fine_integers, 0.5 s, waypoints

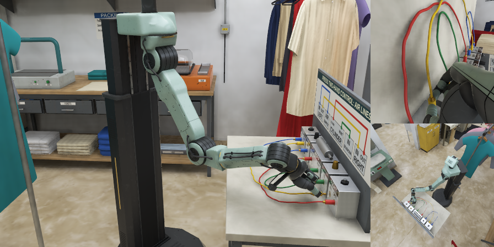R 721 148 42, 72 33 -61, -57 77 -27, 2, tips 22 40 128, 24 70 131, 8 54 76, -13 51 67. Base. Camera 1097 -962 707, -64 69 -34, 74 67 -2
72110,14805,4155,-8307,20618,452,248,2228,4023,12827,2423,6985,13057,793,5377,7560,-1349,5134,6741,0,0,0

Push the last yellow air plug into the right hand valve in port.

72684,15169,4196,-8473,20768,456,0,2260,4788,12520,2529,6169,12633,794,5375,7628,-1345,5080,6763,-2,0,-2
